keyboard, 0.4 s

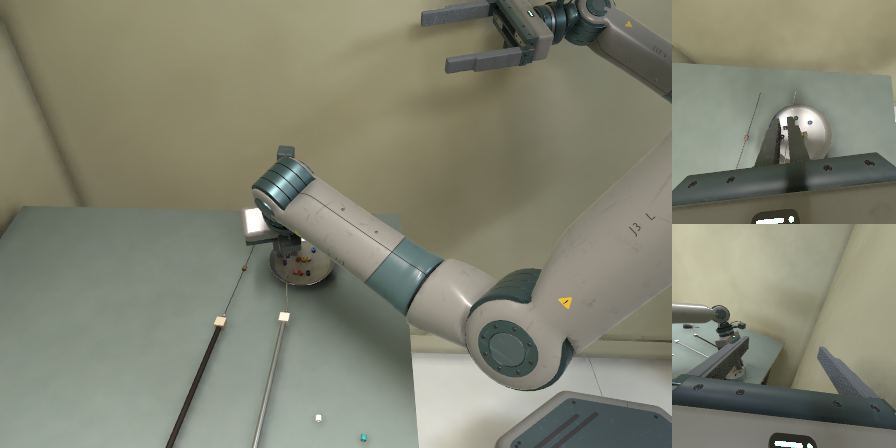R 173 394 866, -98 7 -17, -18 -13 97, 128. L -87 683 667, -8 89 46, 98 -1 20, 13. Camera 712, 0 68 73, 100 0 0

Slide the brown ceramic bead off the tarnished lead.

L> a7 r35 s1 k1 e1 z5
